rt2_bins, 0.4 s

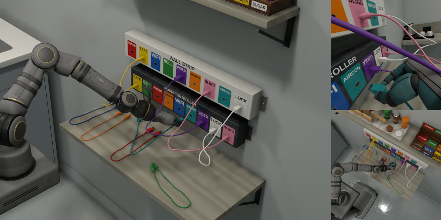R 605 -240 140, 81 0 -59, 0 -100 0, 5, tips 13 25 104, 14 50 106, 5 37 54. Base. Camera -462 -1205 1139, 60 58 -55, 71 -70 3

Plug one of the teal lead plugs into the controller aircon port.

0 128 128 128 128 128 128 255 128 128 128 128 128 128 128 128 128 128 128 128
